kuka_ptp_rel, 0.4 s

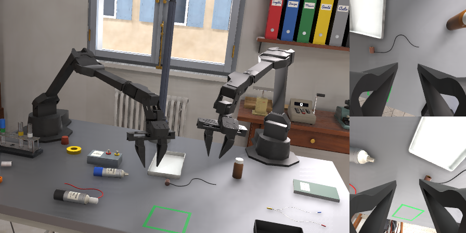R joints 57 40 61 -8 68 38, 391 0 63, 22 10 -97, -38 93 1, 40. L joints 38 13 94 4 68 40, 393 196 117, 3 -11 -99, -7 99 -11, 34. Camera 1418 67 527, -96 -1 -28, -3 100 9

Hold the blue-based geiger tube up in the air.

R: PTP_REL {A1 -3.09, A2 -6.71, A3 9.16, A4 2.36, A5 0.09, A6 -18.80}
L: PTP_REL {A1 3.78, A2 4.97, A3 -6.12, A4 -0.52, A5 0.50, A6 3.50}
L: GRIP(34.0)
